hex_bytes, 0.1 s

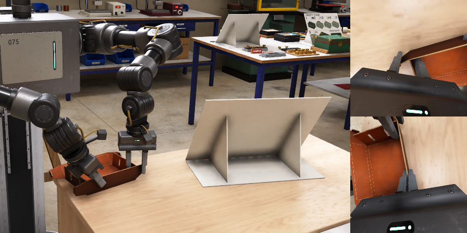R -179 632 1226, 42 82 39, 66 1 -75, 2. L -83 633 1321, 0 100 0, -98 0 -19, 34. Base. Camera 1514, 2 32 95, 100 -6 0

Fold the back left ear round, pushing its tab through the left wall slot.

800800800800800800FE87E68087FC80380570FC2C800800800
